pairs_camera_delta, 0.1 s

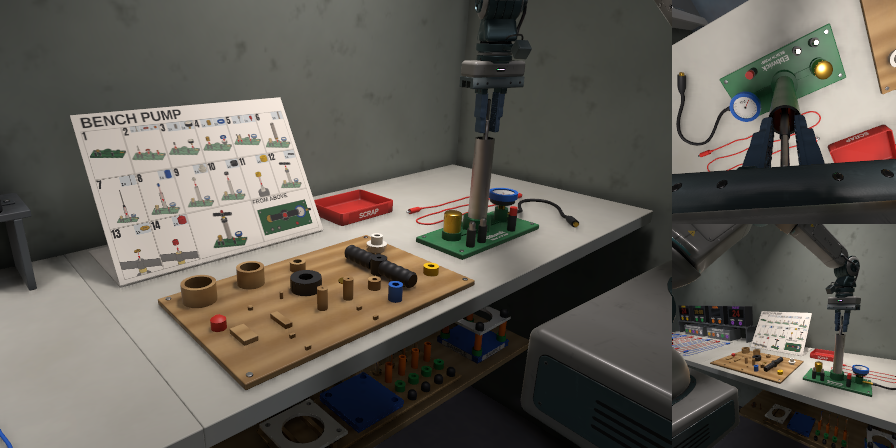R 293 -190 1014, 0 94 35, -95 11 -31, 21. Base. Camera 386, 0 -94 -34

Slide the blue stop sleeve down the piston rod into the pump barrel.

position x=+0 y=-20 z=-7 | base forward=+0 left=+0 turn_left=+0.0
